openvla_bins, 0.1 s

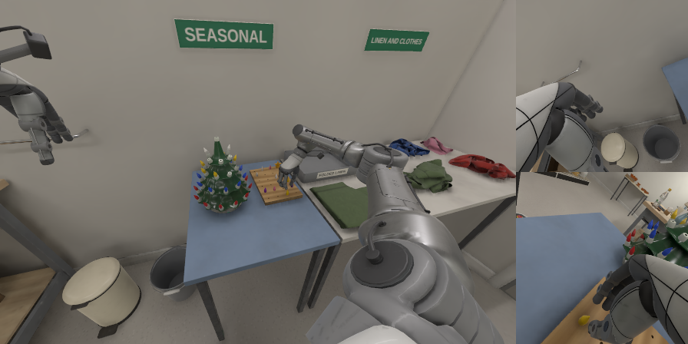R 148 62 838, 0 84 55, -85 29 -44, 23, tips 15 31 134, 25 70 136, 6 70 135, -11 44 71. L -407 -54 348, 0 84 55, 61 43 -67, 104, tips 9 10 133, 25 -112 135, 6 -113 135, -11 -113 131. Base. Head -37 33. Camera 589, 0 -84 -55

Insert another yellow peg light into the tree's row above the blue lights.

128 130 129 128 128 128 56 128 128 128 128 128 128 128 128 128 128 128 128 128 128 128 128 128 128 255 128 128 128 128 128 128 128 128 128 128 128 128 128 128 128 128 128
